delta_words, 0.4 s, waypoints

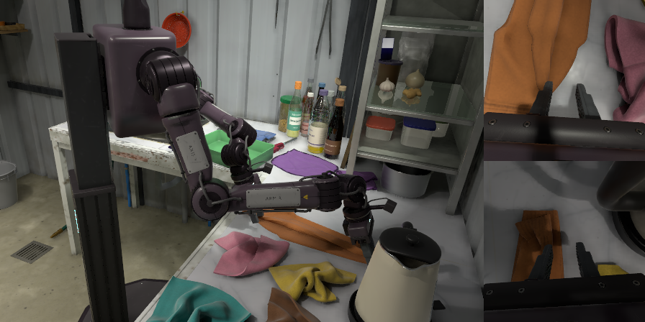R 380 640 811, 39 90 -17, -39 0 -92, 34. L 79 640 987, 37 91 -16, -39 0 -92, 34. Camera 676, 2 42 91, 100 -5 0

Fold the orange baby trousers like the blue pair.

R left 9 up 43 away 15 tipaway 1 tipleft 2 L right 5 up 37 away 20 tipaway 0
